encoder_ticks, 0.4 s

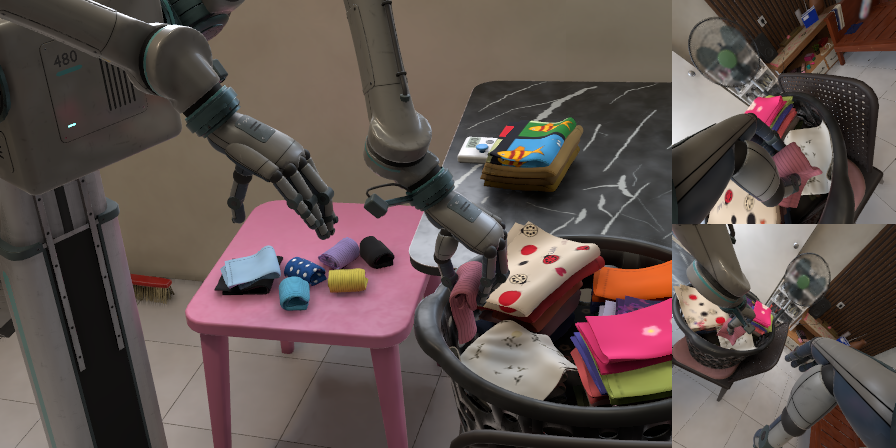R joints 151 20 39 117 -67 -32 62, 499 0 980, 0 0 -100, 89 46 0, 93, tips 15 -10 122, 21 103 119, 4 105 123, -13 105 119, -28 101 98. L joints 129 19 14 103 58 33 -77, 593 220 800, -2 1 -100, -95 -30 1, 19, tips 16 -25 122, 22 -60 122, 4 -58 123, -13 -53 119, -27 -55 107. Torso joints 751. Camera 1349 -661 1549, -66 58 -48, 69 72 -9
3766,2278,2490,3381,1284,1682,2755,93,15,-10,122,21,103,119,4,105,123,-13,105,119,-28,101,98,3521,2261,2209,3224,2704,2423,1177,19,16,-25,122,22,-60,122,4,-58,123,-13,-53,119,-27,-55,107,751

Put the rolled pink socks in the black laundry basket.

3767,2278,2491,3381,1285,1682,2755,93,15,-10,122,21,103,119,4,105,123,-13,105,119,-28,101,98,3400,2293,2215,3078,2654,2277,1122,4,15,-28,121,22,-59,121,4,-57,123,-13,-53,119,-27,-55,107,751
